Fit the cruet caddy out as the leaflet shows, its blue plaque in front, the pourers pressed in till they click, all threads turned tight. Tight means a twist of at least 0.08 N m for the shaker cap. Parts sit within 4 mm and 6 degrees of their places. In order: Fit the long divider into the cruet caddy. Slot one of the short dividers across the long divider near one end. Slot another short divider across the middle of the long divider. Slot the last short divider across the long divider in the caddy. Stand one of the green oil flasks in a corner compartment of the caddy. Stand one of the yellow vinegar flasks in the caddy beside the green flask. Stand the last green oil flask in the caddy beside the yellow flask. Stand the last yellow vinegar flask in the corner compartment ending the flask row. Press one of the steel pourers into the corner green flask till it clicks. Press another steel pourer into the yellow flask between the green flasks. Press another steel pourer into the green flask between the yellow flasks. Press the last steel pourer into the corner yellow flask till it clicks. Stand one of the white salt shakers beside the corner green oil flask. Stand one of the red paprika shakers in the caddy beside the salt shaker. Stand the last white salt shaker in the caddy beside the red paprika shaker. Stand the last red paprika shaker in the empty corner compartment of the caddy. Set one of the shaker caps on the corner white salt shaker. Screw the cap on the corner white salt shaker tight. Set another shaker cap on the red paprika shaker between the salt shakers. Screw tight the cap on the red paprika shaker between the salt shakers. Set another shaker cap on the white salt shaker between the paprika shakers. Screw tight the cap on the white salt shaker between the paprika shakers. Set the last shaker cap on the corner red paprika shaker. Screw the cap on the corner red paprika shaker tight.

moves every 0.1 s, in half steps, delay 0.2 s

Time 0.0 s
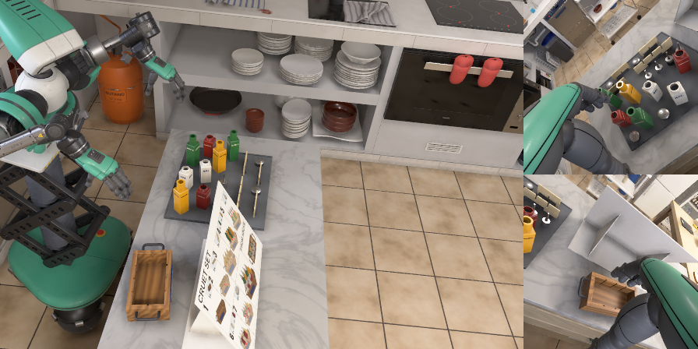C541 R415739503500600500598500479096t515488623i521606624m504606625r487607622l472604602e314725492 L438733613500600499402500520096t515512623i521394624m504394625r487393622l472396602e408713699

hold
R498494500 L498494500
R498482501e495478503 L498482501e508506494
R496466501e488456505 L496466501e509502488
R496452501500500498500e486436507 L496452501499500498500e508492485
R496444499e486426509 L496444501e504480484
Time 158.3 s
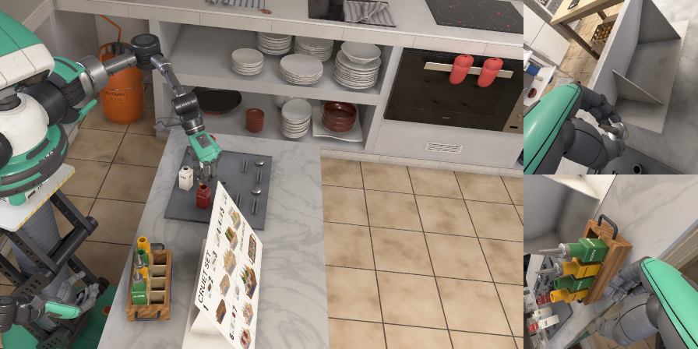C541 R410772446531508595561574474030t515524625i521570625m504569625r488570622l472572609e298726406 L477745525500600500432500573017t515471624i524437626m506440625r490457556l478458551e424698621

L437486405500484500500
L436486406500482500500
L436486406500482500500
L436488406498482500500e538470400
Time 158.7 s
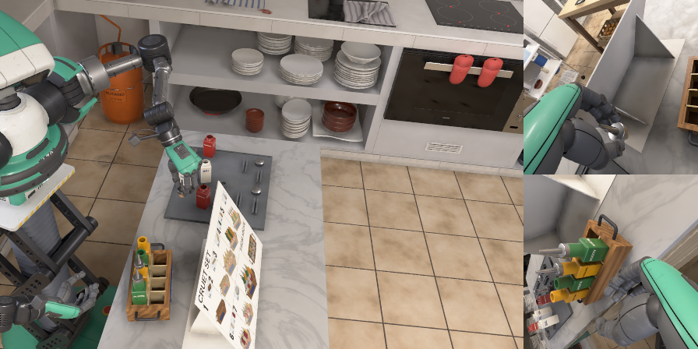C541 R410772446531508595561574474030t515524625i521570625m504569625r488570622l472572609e298725406 L464741506500600501424499565017t515471624i524437626m506440625r490457556l478458551e433692609

L437494405498484500500e532472391
L436506406498484500500e526478385
L437524411500484500500e518486381
L446548423500482500500
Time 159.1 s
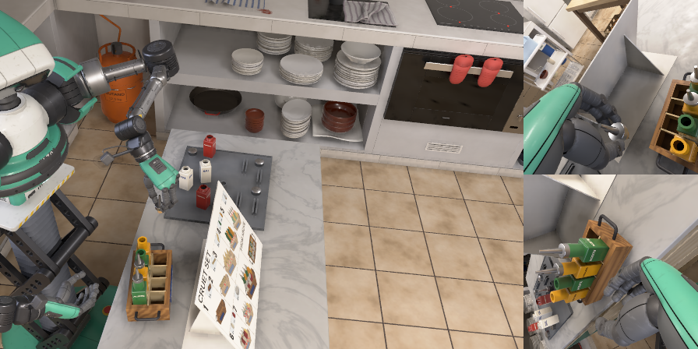C541 R410772446531508595561574474030t515524625i521570625m504569625r488570622l472572609e298725406 L451740487500600500417500556017t515471624i524437626m506440625r490457556l478458551e441686589

L461576441500482500500
L476586463498486500500
L487580485498492500500
L497554497498496500500
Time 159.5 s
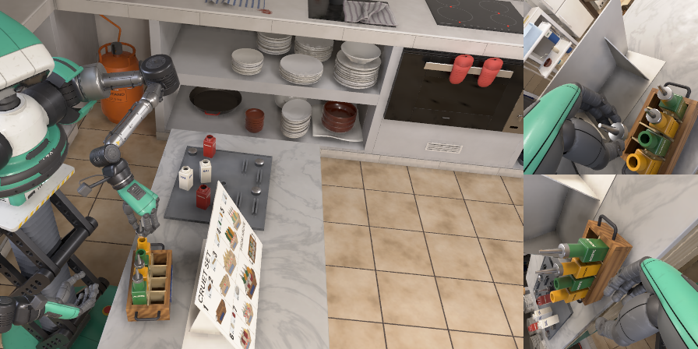C541 R410772445531508595561574474030t515524625i521570625m504569625r488570622l472572609e298726406 L441751473500600501411499545017t515471624i524437626m506440625r490457556l478458551e444687567

L500526502
hold
L500500502500500500500
hold
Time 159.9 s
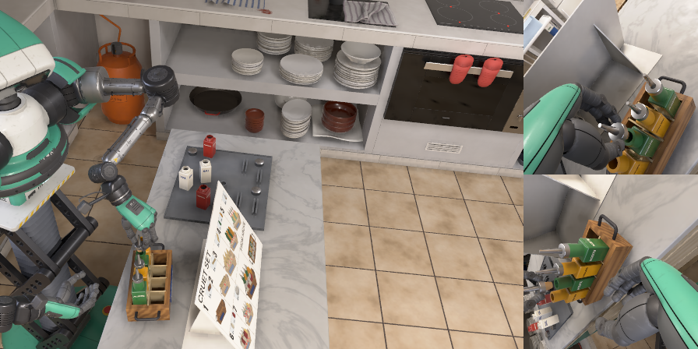C541 R410772446531508595561574474030t515524625i521570625m504569625r488570622l472572609e298726406 L440760472500600500409500542017t515471624i524437626m506440625r490457556l478458551e445693562

hold
L500498500
L500500500
L500504500500500498500
L500508502501500496500
L500510502499500496500e499496494
L500508502499500496500
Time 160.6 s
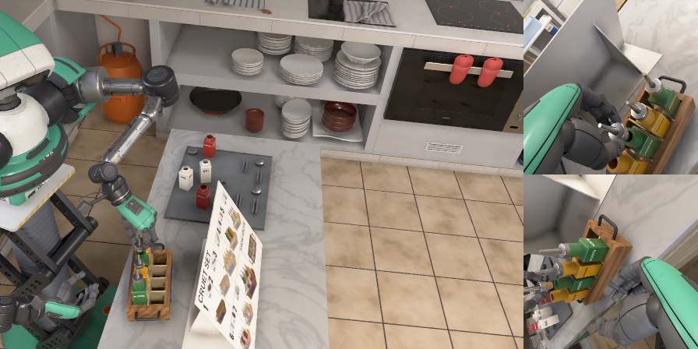C541 R410772446531508595561574474030t515524625i521570625m504569625r488570622l472572609e298726406 L440761472500600500409500542017t515471624i524437626m506440625r490457556l478458551e445693562

L500504500
L498506500
L498510500
L500512500
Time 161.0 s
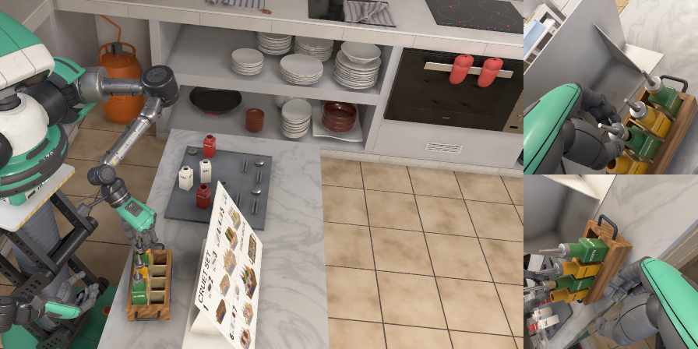C541 R410772446531508595561574474030t515524625i521570625m504569625r488570622l472572609e298726406 L441762472503600500409503542017t515471624i524437626m506440625r490457556l478458551e445692561

L500512500
L500508500
hold
Lt504477492i497515495
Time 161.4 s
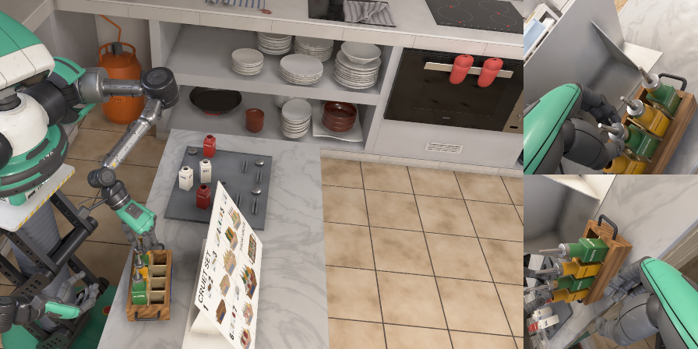C541 R410772446531508595561574474030t515524625i521570625m504569625r488570622l472572609e298726406 L440765472503600500409503542017t515471624i524437626m506440625r490457556l478458551e445694560

hold
hold
L500502500
L502504500500500502500
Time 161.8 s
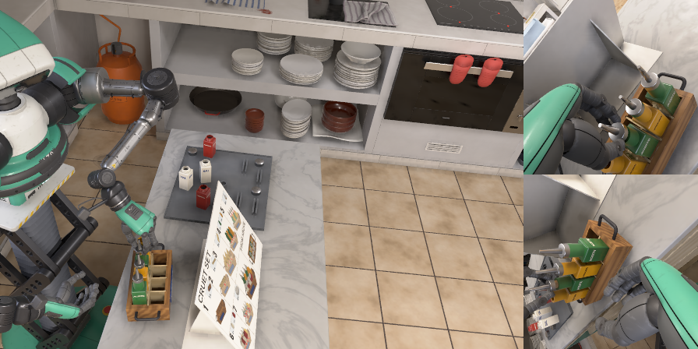C541 R410772446531508595561574474030t515524625i521570625m504569625r488570622l472572609e298726406 L440765472503600500409503542017t516471624i524437626m506440625r490457556l478458551e445694560

L502506500499500504500
L502504500497500503500
L500506500
L500510500
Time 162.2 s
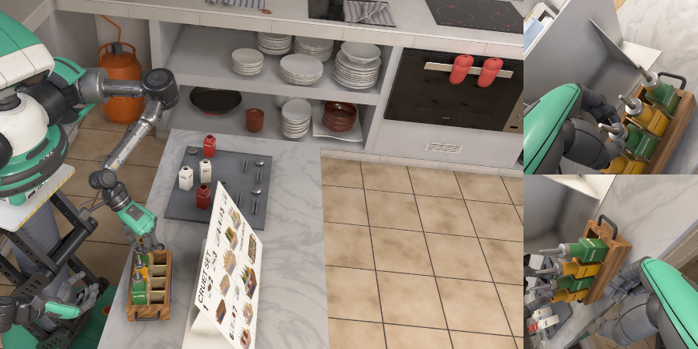C541 R410772446531508595561574474030t515524625i521570625m504569625r488570622l472572609e298726406 L441766472502600500409502542017t516471624i524437626m506440625r490457556l478458551e445695561

L500512500
L500512500
L500516502
L500520502
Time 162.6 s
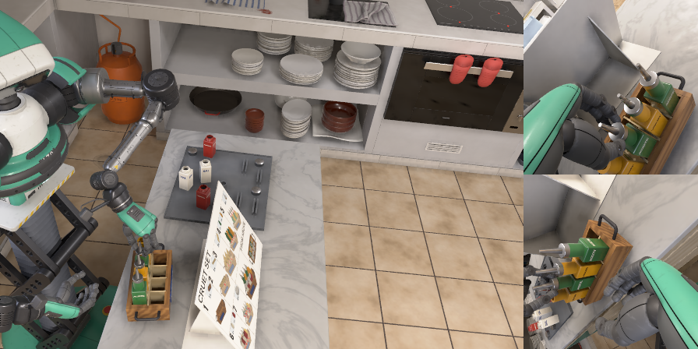C541 R410772446531508595561574474030t515524625i521570625m504569625r488570622l472572609e298725406 L441767472501600498409502542017t516471624i524437626m506440625r490457556l478458551e445696561

L500524502
L500528500
L500530502t501476492i498513496m499509496
L500500500
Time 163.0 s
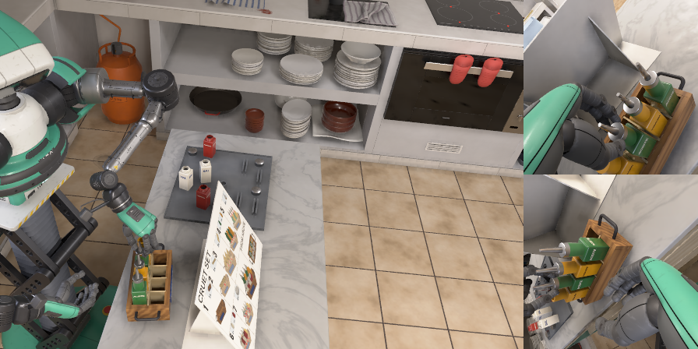C541 R410772446531508595562574474030t515524625i521570625m504569625r488570622l472572609e298725406 L441768472502600498409503542017t516472624i524437626m506441624r490457556l478458551e445696561

hold
hold
L500502502500500500500
hold
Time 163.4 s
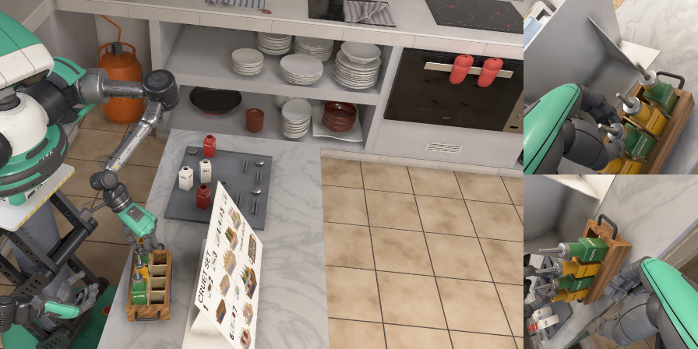C541 R410772446531508595561574474030t515524625i521570625m504569625r488570622l472572609e298726406 L441767472501600498409502542017t515472624i524438626m506441624r490457556l478458551e445696561

hold
hold
Lt502488497i499507498m500505498
L498500500t500499500i500501500m500501500
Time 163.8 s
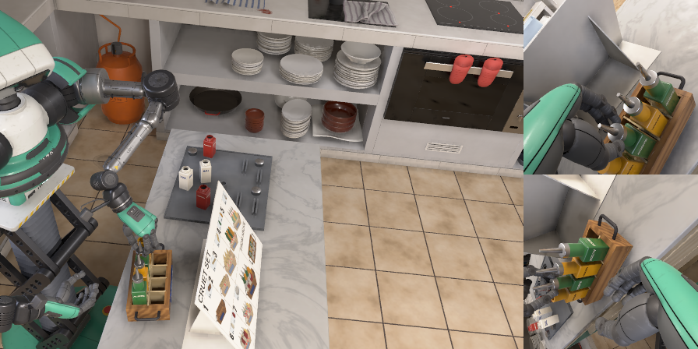C541 R410772446531508595561574474030t515524625i521570625m504569625r488570622l472572609e298726406 L441768472501600498409502542017t514472624i524438626m506441624r490457556l478458551e445696561

L498498501t500501500i500499500m500499500
L498498501502500500500t500501500i500498500m500498500
L500498500t500501500i500498500m500497500
L500496498t500502500i500497500m500497500
Lt500507499i500491499m500489500r500502503l500502502
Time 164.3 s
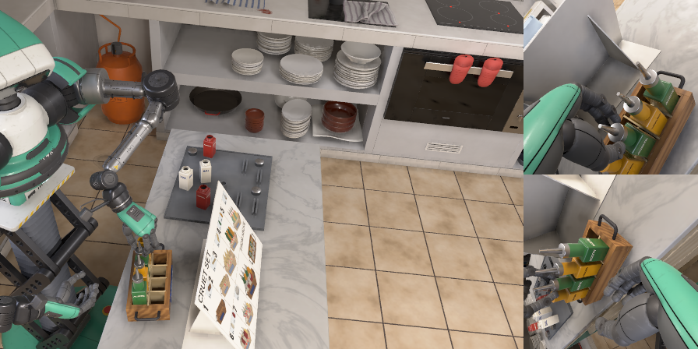C541 R410772446531508595561574474030t515524625i521570625m504569625r488570622l472572609e298726406 L440767472501600499409501542022t515474624i524435626m506439624r490457556l478458551e445696561

Lt500505500i500493500r500503504l500501502
Lt500503500i500495500m501493501r500502506l501502505
Li500499500l500500504
Lt501499500l500501502
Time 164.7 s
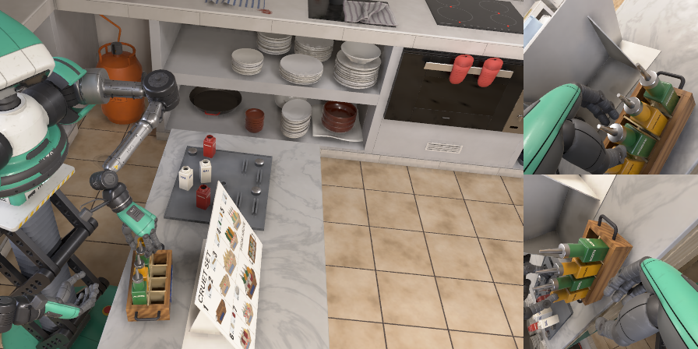C541 R410772446531508595561574474030t515524625i521570625m504569625r488570622l472572609e298726406 L441767472501600499409501542036t514479624i524428626m506429624r490459559l478459553e445696561

L501478502r500500502l500500502
L501440502500502500500r500500502
L506406510500504500500r500500502e495454530
L513392522500506502500r500500502l501500502e491444545
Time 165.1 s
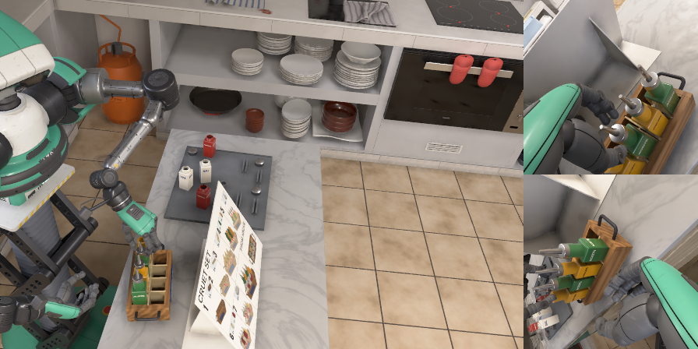C541 R410772446531508595561574474030t515524625i521570625m504569625r488570622l472572609e298726406 L441764472501600499409501542036t515479624i524427625m506428625r490460563l478460557e445696561

L523396541500508502500t500501500i500499500m500499500r500500502
L537410560502508500500
L549434580502508500500l500501501
L556456594502508500500
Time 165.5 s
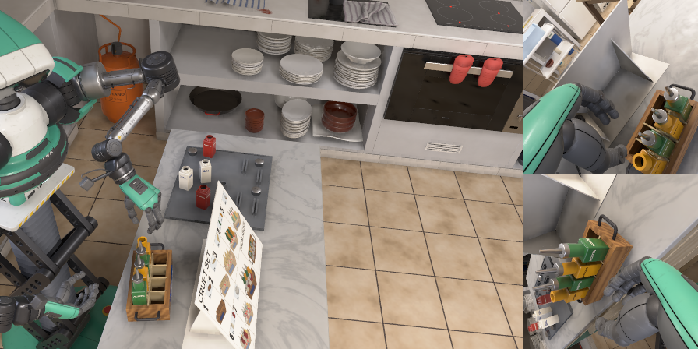C541 R410772445531508595561574474030t515524625i521570625m504569625r488570622l472572609e298725406 L444744478501600498411501546037t515479624i524427625m507427625r490460566l479460559e444686570

L560478601500508502500
L562492603501508502500e462518614
L562500603502508500500
L562502603502508500500
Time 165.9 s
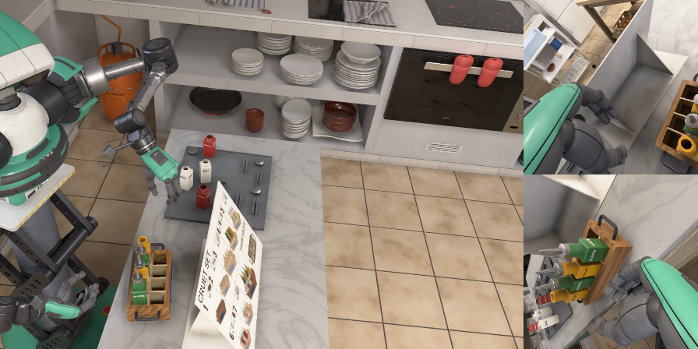C541 R410772446531508595561574474030t515524625i521570625m504569625r488570622l472572609e298725406 L455736496500600499414501551038t515479624i524427625m507427626r490460566l479461560e440686592

L560502603500508500500
L562502603500508500500
L562502603502508500500
L562504603502508500500
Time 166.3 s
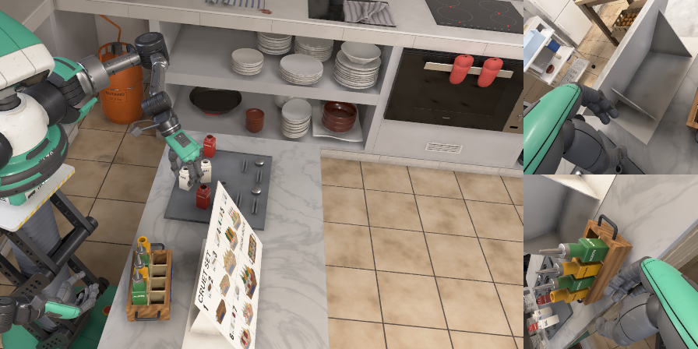C541 R410772446531508595561574474030t515524625i521570625m504569625r488570622l472572609e298726406 L467736517500600499417501556038t515479624i524427625m507427626r490460566l479461560e430692613

L560512603502508500500
L559526598500508500500
L554546591500508500500
L547570579502510500500
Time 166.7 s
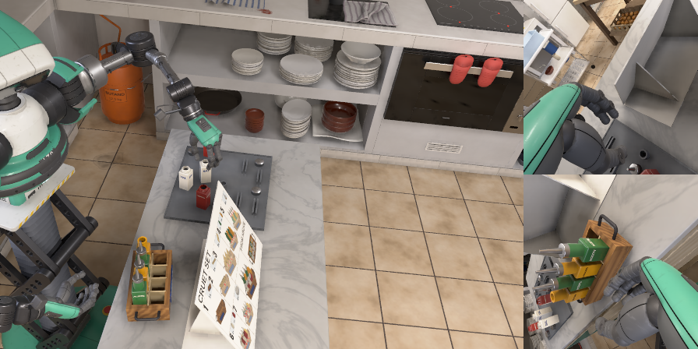C541 R410772446531508595561574474030t515524625i521570625m504569625r488570622l472572609e298726406 L480738537500600500420500561038t515479624i524427625m507427625r490460566l479461560e420698625

L536592562502510500500
L528604546500508500500e492512508
L519612533500508500500
L511616521500508500500
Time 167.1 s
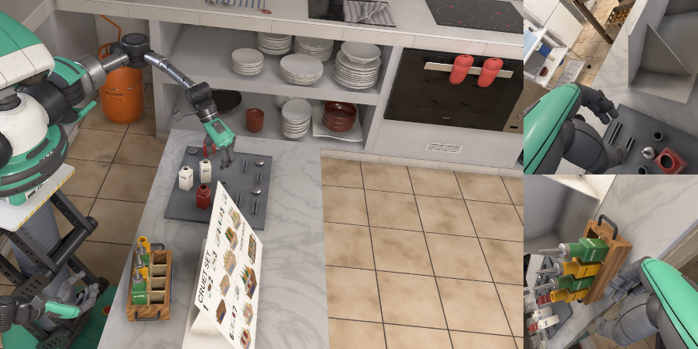C541 R410772446531508595561574474030t515524625i521570625m504569625r488570622l472572609e298725406 L489753552499600500425499566038t515479624i524427625m507427625r490460566l479461560e414702630

L505616512500508500500
L503606505500506498500
L500578502500504498500
L498540500
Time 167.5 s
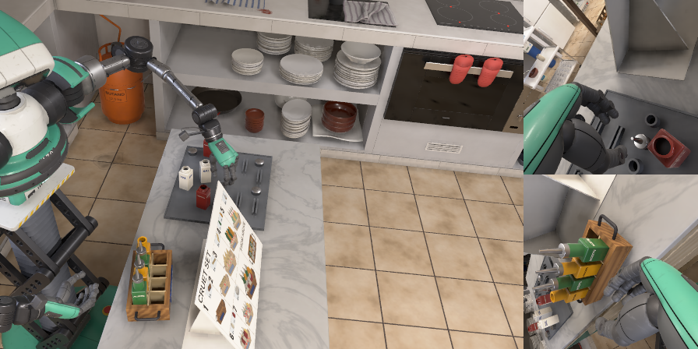C541 R410772446531508595561574474030t515524625i521569625m504569625r488570622l472572609e298725406 L491775556499600500428499570038t515480624i524426625m507427625r490460566l479461560e415705629

hold
hold
hold
L500526502
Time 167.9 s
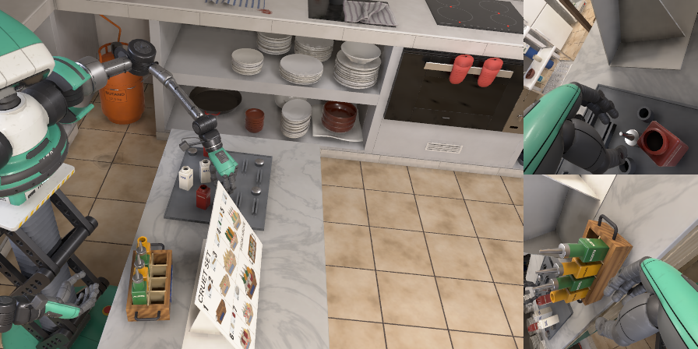C541 R410772446531508595561574474030t515524625i521570625m504569625r488570622l472572609e298725406 L491783556500600501429499570038t515480624i524426625m507427625r490460566l479461560e417707628

L500554502
L500570502e520508484
L500558500
L500534500
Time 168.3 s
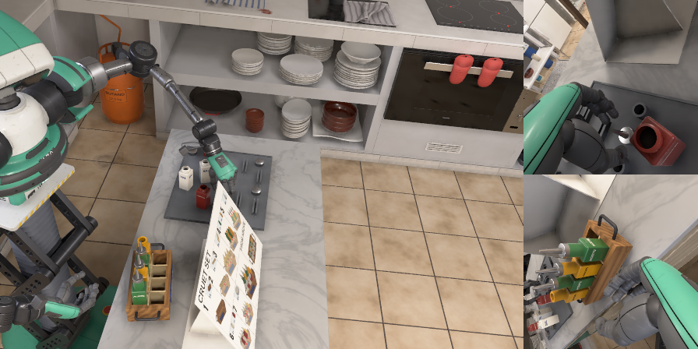C541 R410772446531508595561574474030t515524625i521570625m504569625r488570622l472572609e298725406 L491790556500600501429499570038t515480624i524426625m507427625r490460566l479461560e418708627

hold
hold
L500500500t500498500i500503500m500503500
L500500500t500496500i500505500m500505500
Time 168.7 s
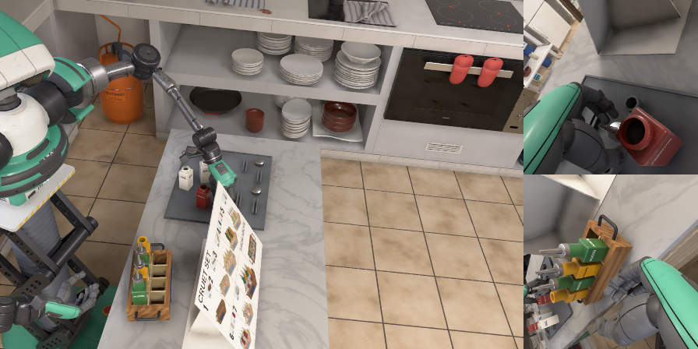C541 R410772446531508595561574474030t515524625i521570625m504569625r488570622l472572609e298726406 L491796556500600501429500570038t515480624i524426625m507427625r490460566l479461560e420709625

Lt500496500i500505500m500505500
Lt500496500i500505500m500506500
Lt500497500i500505500m500506500
Lt500497500i500505500m500506500
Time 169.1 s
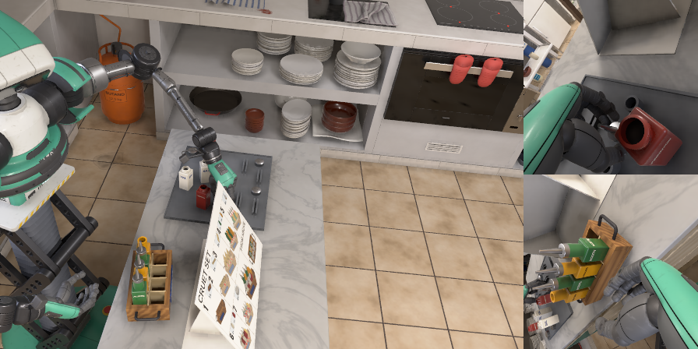C541 R410772446531508595561574474030t515524625i521570625m504569625r488570622l472572609e298726406 L491796556500600501429500570029t515476624i524431625m507432626r490460566l479461560e420709625

Lt500497500i500506500m500506500
Lt500496500i500501500m500506500
Lt500497500i499503499m500503499
Lt501488497i498507498m499506497r500500498l500499498
Lt501483495i498510497m499508496r500500497l501500497
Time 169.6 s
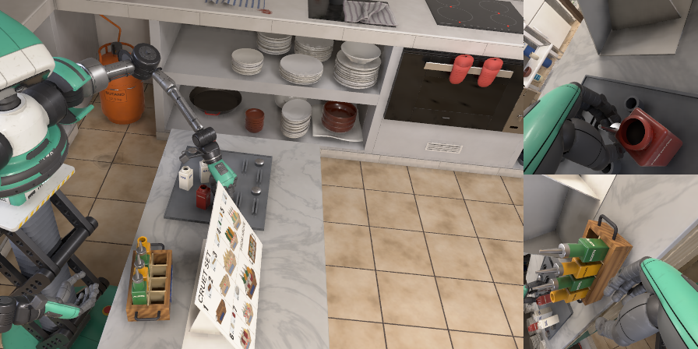C541 R410772446531508595561574474030t515524625i521570625m504569625r488570622l472572609e298726406 L492796556500600500429500570021t515473624i524436626m507438626r490460566l479461560e420709625

Li499509497l501499497
Lt501483495i499511497m500509496r500500497l501499497
Lr500500497
Lt501482495l500500498
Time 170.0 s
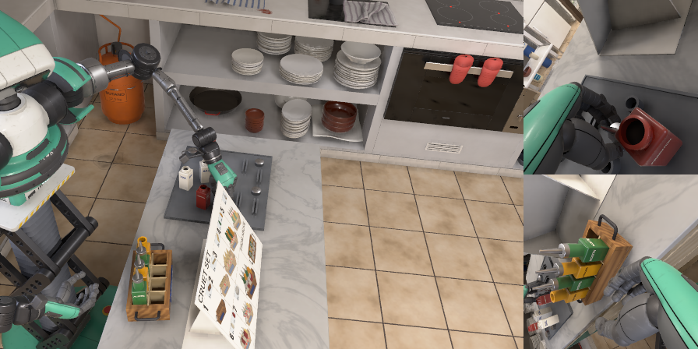C541 R410772446531508595561574474030t515524625i521570625m504569625r488570622l472572609e298726406 L491796556500600501429500570018t515472624i524437626m506439626r490460563l479461557e420709625

Lr500500497l500500498
hold
Lr500499497l500499498
L500482500500498500500
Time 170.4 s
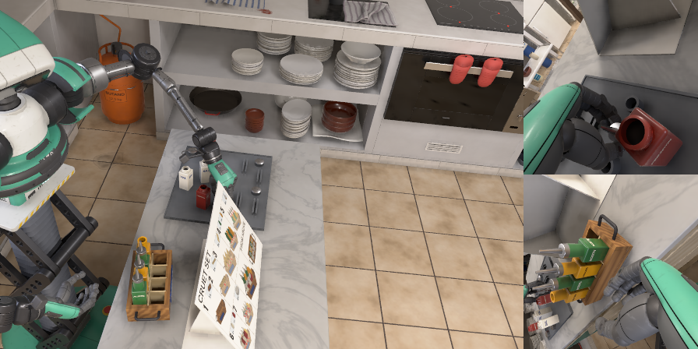C541 R410772446531508595561574474030t515524625i521570625m504569625r488570622l472572609e298726406 L491796556500600500429500570018t515471624i524437626m506439625r490460560l479460554e420709625

L500450500
L496416493500496500500t502481494i498511496m499510496r500499498l500499498
L486396482500492500500t502480493i498512496
L474394463500490500500t503478493i497513496m499512495
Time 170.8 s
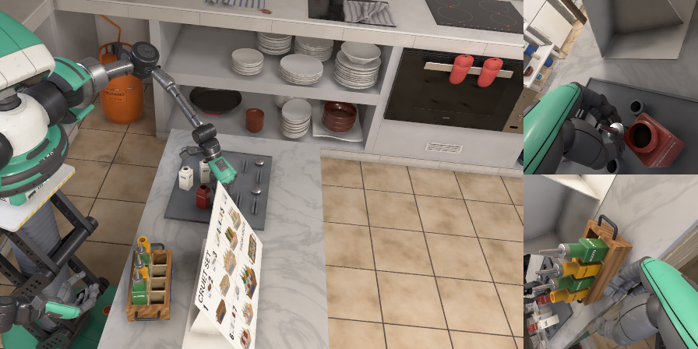C541 R410772446531508595561574474030t515524625i521570625m504569625r488570622l472572609e298726406 L492790556500600500428500570018t515471624i524437626m506439625r490459558l478459552e419708626

L464404446500490500500t503476492r499499499
L453420431500490500500i497514495
L445434419500490500500
L441446412502490500500r500499500e532480477
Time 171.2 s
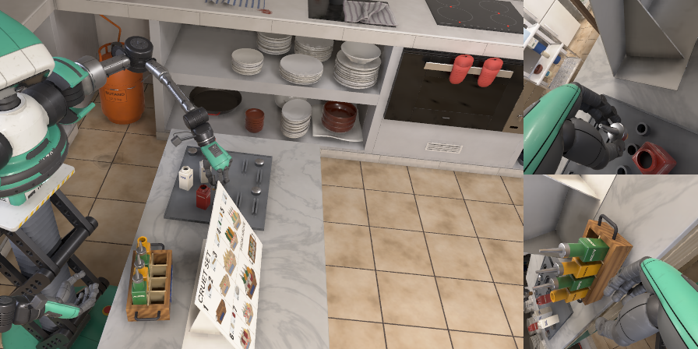C541 R410772446531508595561574474030t515524625i521570625m504569625r488570622l472572609e298726406 L485770548500600500424500565017t515471624i524437626m505441625r490458556l478458551e415705629

L438454409500490500500
L436460408500490502500
L434464408500490502500
L434462406500490500500
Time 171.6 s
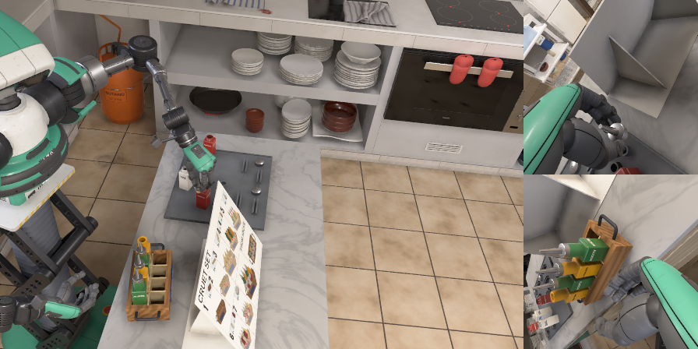C541 R410772446531508595561574474030t515524625i521570625m504569625r488570622l472572609e298725406 L473760531501600500419500559017t515472624i524438626m505441625r490457556l478458551e420702625

L434464406500490500500e561474426
L436464406500490500500e559470417
L436464406500490500500e555468406
L434468406500490500500e550470393
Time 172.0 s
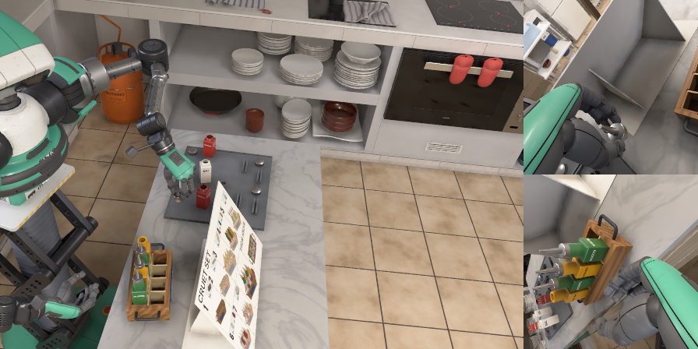C541 R410772446531508595561574474030t515524625i521570625m504569625r488570622l472572609e298725406 L460753513500600501415500553017t515472624i524438626m505441625r490457556l478458551e431698613

L432478406500490500500t501476491m500509495e544472385
L436502408500490502500e536484383
L442534418500490502500e528502385
L457558440500490500500
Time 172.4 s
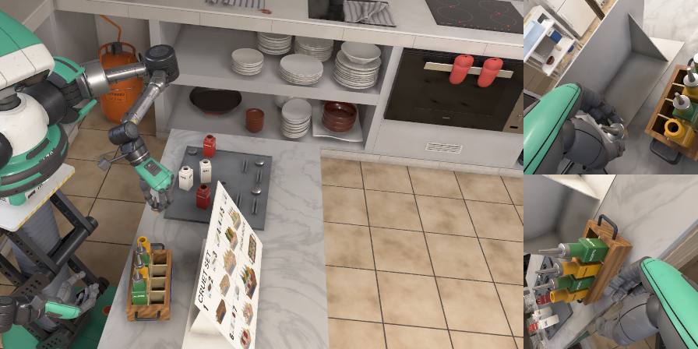C541 R410772446531508595561574474030t515524625i521570625m504569625r488570622l472572609e298725406 L447748494500600501412500547017t515471624i524438626m505441625r490457556l478458551e441692592

L476568470
L492552492
L500526502
L501506502498498500500
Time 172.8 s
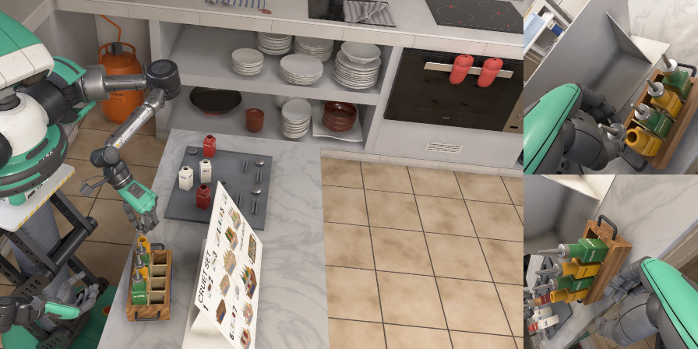C541 R410772445531508595561574474030t515524625i521570625m504569625r488570622l472572609e298725406 L439759483500600501409499542017t514471624i524438626m505440625r490457556l478458551e445695574

hold
hold
hold
L500502500498500501500
